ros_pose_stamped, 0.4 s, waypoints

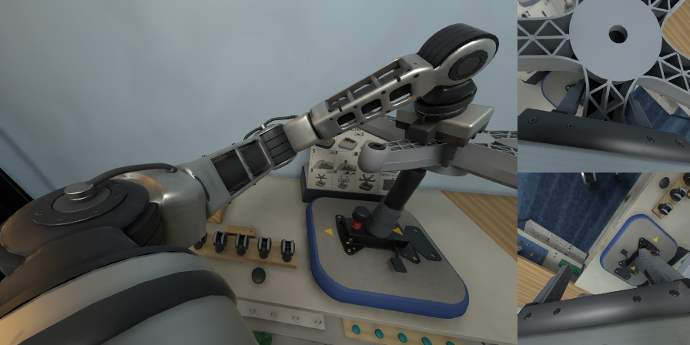R 398 -81 525, 0 0 -100, 0 100 0, 110. L 593 84 444, 52 -16 -84, -27 -96 2, 59. Base. Head 50 35. Camera 99 68 626, 52 63 -58, 77 -64 0
right_pose: {position: {x: 0.3975, y: -0.0811, z: 0.5246}, orientation: {x: 0.000, y: -1.000, z: 0.001, w: 0.001}}
right_gripper: {position: 0.1100}
left_pose: {position: {x: 0.5926, y: 0.0841, z: 0.4441}, orientation: {x: 0.951, y: -0.126, z: 0.278, w: 0.045}}
left_gripper: {position: 0.0590}
base: {forward: 0.0000, left: 0.0000, turn_left: 0.000}
head: {pan: 0.872, tilt: 0.613}

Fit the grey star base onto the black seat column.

right_pose: {position: {x: 0.3953, y: -0.0834, z: 0.5252}, orientation: {x: 0.000, y: -1.000, z: 0.000, w: 0.000}}
left_pose: {position: {x: 0.5905, y: 0.0812, z: 0.4501}, orientation: {x: 0.945, y: -0.127, z: 0.297, w: 0.047}}
left_gripper: {position: 0.0489}
base: {forward: 0.0020, left: 0.0000, turn_left: 0.069}
head: {pan: 0.871, tilt: 0.613}
